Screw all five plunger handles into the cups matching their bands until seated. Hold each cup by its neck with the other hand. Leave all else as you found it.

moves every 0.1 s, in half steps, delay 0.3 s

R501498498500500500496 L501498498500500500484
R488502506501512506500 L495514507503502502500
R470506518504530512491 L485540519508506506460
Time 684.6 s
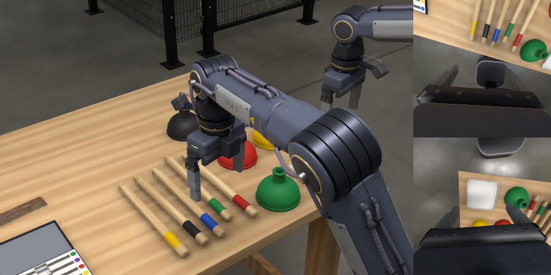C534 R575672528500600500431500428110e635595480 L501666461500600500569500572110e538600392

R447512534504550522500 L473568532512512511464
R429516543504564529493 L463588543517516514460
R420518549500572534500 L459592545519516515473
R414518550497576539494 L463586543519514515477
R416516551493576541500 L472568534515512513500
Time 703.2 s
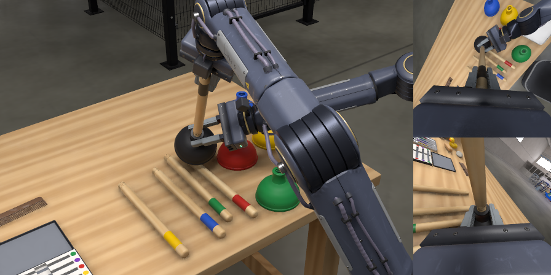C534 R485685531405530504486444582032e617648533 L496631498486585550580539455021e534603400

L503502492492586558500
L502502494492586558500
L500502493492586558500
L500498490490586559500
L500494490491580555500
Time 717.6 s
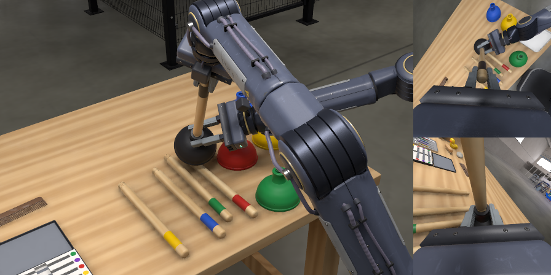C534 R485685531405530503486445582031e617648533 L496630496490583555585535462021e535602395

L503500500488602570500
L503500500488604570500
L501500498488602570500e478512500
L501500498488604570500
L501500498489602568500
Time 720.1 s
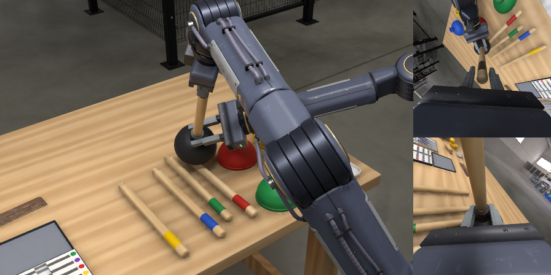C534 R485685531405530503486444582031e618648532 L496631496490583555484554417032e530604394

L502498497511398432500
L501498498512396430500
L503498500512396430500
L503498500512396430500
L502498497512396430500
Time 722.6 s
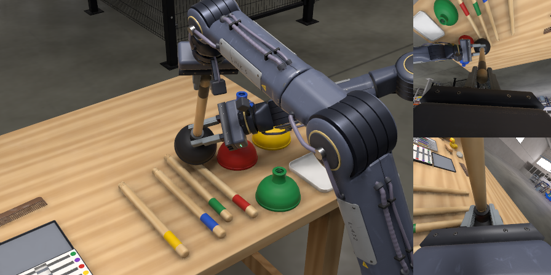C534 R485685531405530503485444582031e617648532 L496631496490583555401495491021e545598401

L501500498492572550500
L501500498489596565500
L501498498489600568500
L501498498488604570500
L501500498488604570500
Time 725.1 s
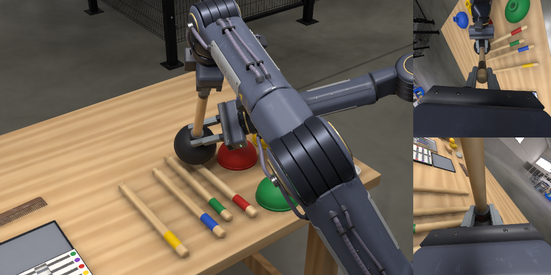C534 R485685531405530504486444582031e618648533 L495631497490583555492555417021e531604394

hold
hold
L501498498496528519500
L502498497493558539500
L502500497491574548500
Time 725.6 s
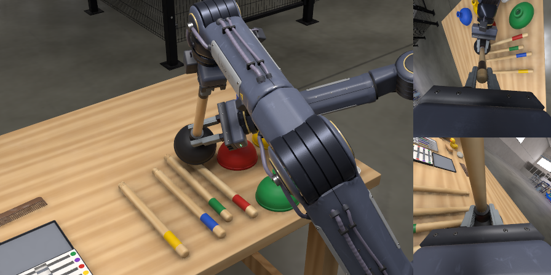C534 R485685531405530503485444582031e617647532 L495631497490583555517556419021e532603395

L502500497491568545516
L501498498494544530500
L501498498496518512500
L502498497
hold
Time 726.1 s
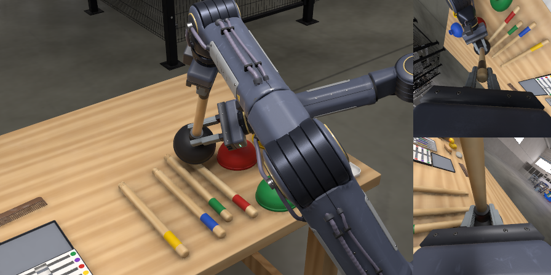C534 R485685531404529504486444581031e618649533 L495631497490583555461548421021e530604394

R502496497
L502496497
L505478486
L507458473
L510436458
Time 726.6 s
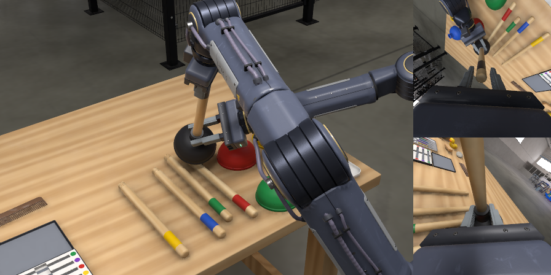C534 R485685532405530504486444582031e617647532 L495631496490583555457546423037e530605394

R502498501499502502500 L509434452501498498500
R498500520493508500500 L508472464500482490500
R495502545484516499500 L503526485498466479500
R491504572476524500500 L501566496497448469500
R489506585473528501500 L499582494497436462500
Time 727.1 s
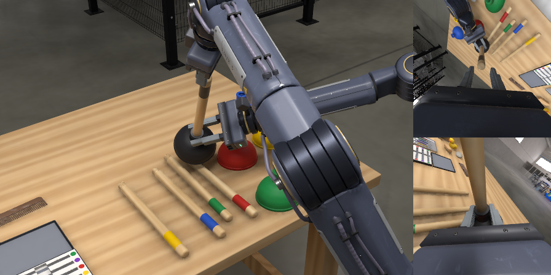C534 R485685533405530505487446583031e617648533 L497620487489583555462547421037e533602390

R489508592470530501500 L503586492497430462500
R487504589472530502500e443458453 L503582492498432464500
R489504590473532503500e428462442 L503582492498430464500
R490504595472534505500e420478437 L503586492498426464500
R490502598471534507500e416500439 L503588492498424467500
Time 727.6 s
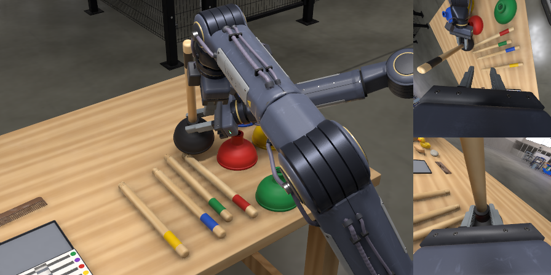C534 R482687552407533518506466594031e611644528 L497637487489587548517549414037e534602388

R490504595473534508500e416526449 L505588493498424467500
R488510587477532508500 L503586492499424470500
R488522577480528508500 L502588494499424470500
R489536554487518505500 L502590494499422473500
R490544525495508504500 L502588494498422474500
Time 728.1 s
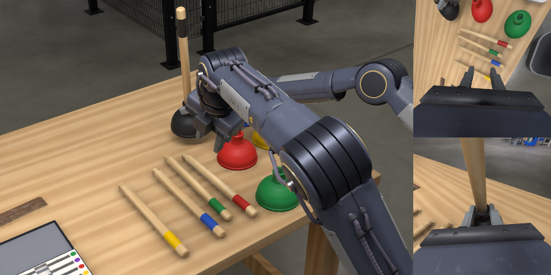C534 R479689577413535535534491593031e592640514 L497660485488592538578533447037e535601390

R496540509 L503586492500420476500
R499526504 L503586492500420478500
R502510501 L505580493499426480500
L503568495500436483500
L502552494501450488500
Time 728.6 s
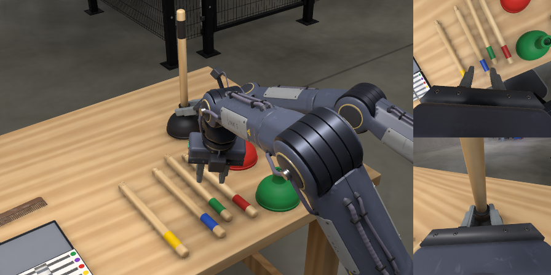C534 R476699587416535542545500590031e582657512 L497686484486595527598509519037e534603399

R502502497500500500521 L502538494500462493500
L502520497501478496500
hold
hold
hold
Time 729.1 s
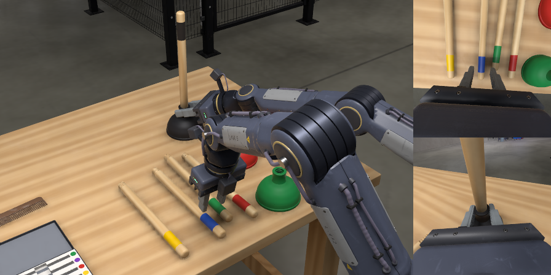C534 R476699587416535542545500589031e582657512 L498699483486597521582500557037e534605407

hold
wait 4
R505496496
hold
hold
hold
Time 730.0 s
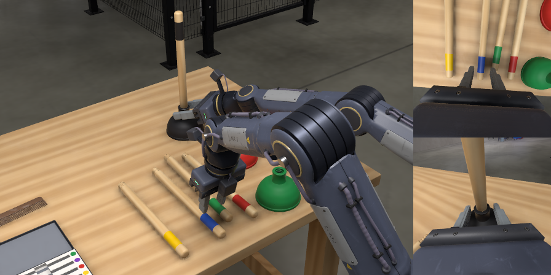C534 R476700587416535542545500589052e582657512 L498699483486597521582500557037e534605407

R527486489
R549472478
R552466475500500500500
R544480479
R537486485500498497500 L500500500
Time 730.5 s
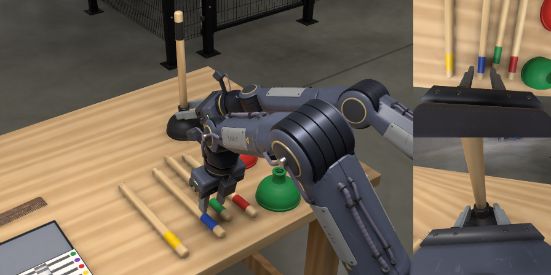C534 R479698586416535542545500589052e584654513 L497699483486597521582500557037e534605407

R536486486
R533486484e564504545
R535486488498500499500e573516549
R542480493498498499500e553492525
R547484496500496497500e515446479
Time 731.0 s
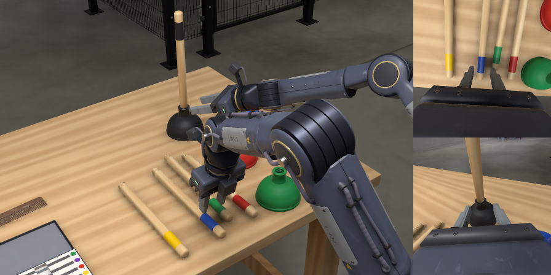C534 R489693581416536541544500590052e600641521 L498699483486597521582500557037e534605407

R556486507499496494500e499430460
R559488510497498493500e499442463
R571496518494496491500
R587498536494494488500 L501498498
R599498550493492485500
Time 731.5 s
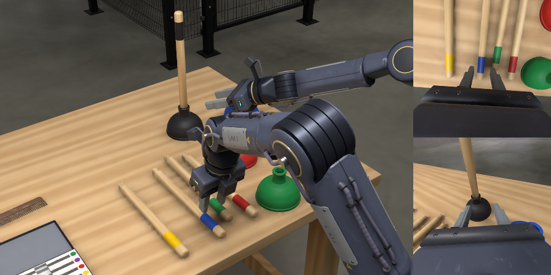C534 R500689582417539539542499591052e611635523 L498699483486597521582500557037e534605407

R597500550493492485500
R584500544495492487500
R560500532497494491500
R543498523497496493500
R525498513
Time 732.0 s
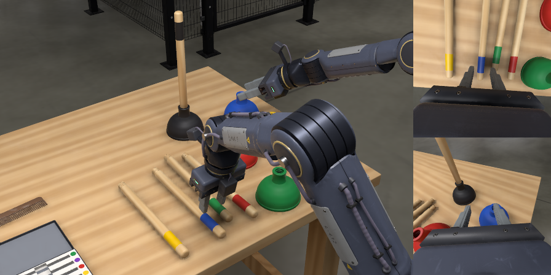C534 R523689593419550532537500593052e614626518 L498699483486597521582500557037e534605407

R509498504500500497500
R503498500
hold
hold
R489510502 L499514502
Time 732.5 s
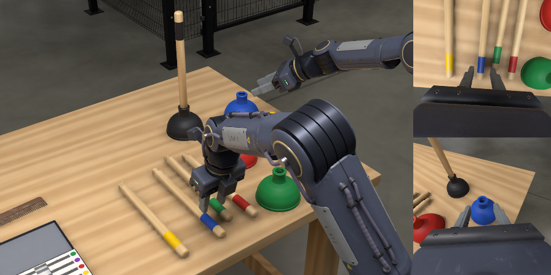C534 R531689597421554529535500594052e616626519 L498699483486597521582500557037e534605407

R475522507500498500497 L495528504
R464536514 L494546505
R459540517 L493552507499502502497
R458536515502500501500 L498550503499502502496
R465528512502500501497 L500540500
R475516507 L501528498
